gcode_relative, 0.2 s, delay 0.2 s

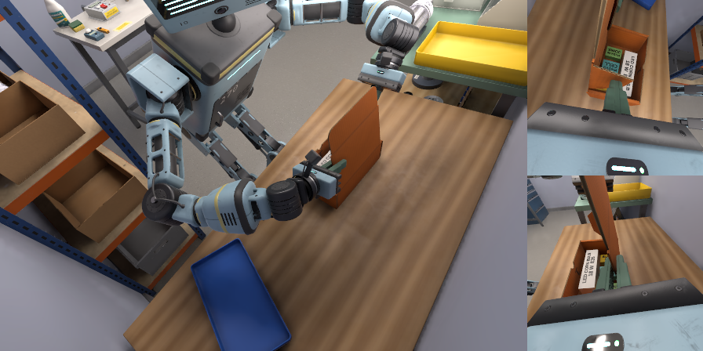R 594 -143 166, 12 93 -34, 98 -7 17, 7. L 571 58 171, -3 -71 -70, -100 5 -1, 0. Base. Camera 828 -565 776, -50 38 -78, 77 60 -20

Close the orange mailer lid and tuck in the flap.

T1 G91 G1 X-16.0 Y1.8 Z-9.3 A-1.1 B-12.0 C0.2 S0.3
T2 G91 G1 X-14.3 Y0.4 Z-15.6 A0.0 B0.0 C0.0 S0.4
